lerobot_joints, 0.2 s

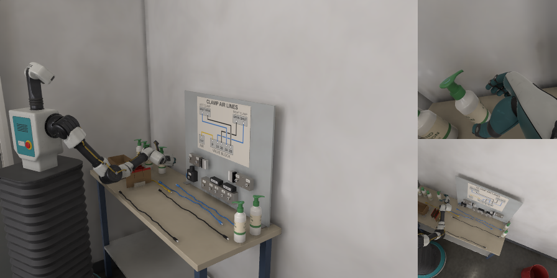R joints 22 23 82 48 -40 44, 642 -316 106, 50 72 -48, 82 -57 0, 75, tips 15 1 124, 21 92 125, 4 92 125, -13 92 122, -27 91 108. Torso joints 401. Base. Camera -1090 -1568 809, 85 45 -26, 47 -88 0
{"j1.pos": 21.9, "j2.pos": 23.4, "j3.pos": 81.6, "j4.pos": 48.1, "j5.pos": -40.1, "j6.pos": 44.1, "grip.pos": 78, "thumb_x.pos": 15.2, "thumb_y.pos": 1.4, "thumb_z.pos": 124.0, "index_x.pos": 21.1, "index_y.pos": 91.6, "index_z.pos": 125.2, "middle_x.pos": 3.8, "middle_y.pos": 91.7, "middle_z.pos": 125.2, "ring_x.pos": -12.7, "ring_y.pos": 92.2, "ring_z.pos": 121.6, "little_x.pos": -26.7, "little_y.pos": 91.1, "little_z.pos": 108.5, "t1.pos": 401.4, "forward.pos": 0.0, "left.pos": 0.0, "turn_left.pos": 0.0}

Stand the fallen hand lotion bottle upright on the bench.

{"j1.pos": 19.6, "j2.pos": 18.6, "j3.pos": 86.5, "j4.pos": 27.7, "j5.pos": -41.5, "j6.pos": 59.0, "grip.pos": 79, "thumb_x.pos": 15.6, "thumb_y.pos": 0.6, "thumb_z.pos": 124.3, "index_x.pos": 21.0, "index_y.pos": 91.7, "index_z.pos": 125.1, "middle_x.pos": 3.9, "middle_y.pos": 91.5, "middle_z.pos": 125.2, "ring_x.pos": -12.6, "ring_y.pos": 92.4, "ring_z.pos": 121.6, "little_x.pos": -27.2, "little_y.pos": 93.6, "little_z.pos": 107.4, "t1.pos": 401.4, "forward.pos": 0.0, "left.pos": -0.1, "turn_left.pos": 0.0}
